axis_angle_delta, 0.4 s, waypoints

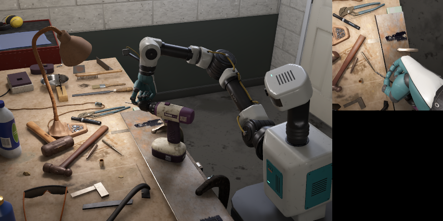R 426 -493 1107, 57 40 -71, -48 -53 -69, 0, tips 19 37 106, 19 52 108, 6 45 62, -10 42 56, -22 41 51. Camera 765 757 1800, -31 -82 -48, -94 35 1

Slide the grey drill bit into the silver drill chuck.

position: 0.0 0.0 0.0; rotation: -0.66 -0.68 0.30 0.1; gripper: 1.7; thumb: -0.1 -1.5 0.1; index: -0.2 2.0 0.0; middle: 0.0 -0.1 0.7; ring: 0.1 -0.3 0.3; little: 0.1 -0.2 0.5
